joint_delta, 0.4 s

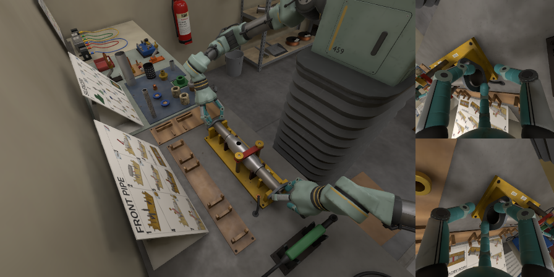R joints 30 55 -36 101 114 -96 -33, 445 -284 61, 1 49 -87, -1 87 49, 41, tips 0 -29 146, 24 14 147, -24 14 147. L joints 65 51 -90 108 103 -60 -23, 446 141 60, 1 -49 -87, 1 87 -49, 41, tips 0 29 147, 24 -15 146, -25 -15 146. Torso joints 485. Base. Camera 764 255 687, -30 -57 -76, -84 53 -7

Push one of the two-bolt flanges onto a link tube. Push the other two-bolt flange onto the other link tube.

R537537495521547468518504t500501500i501500500m497500501 L564531503544543446538508t500502500i505499501m497499501 B500500500
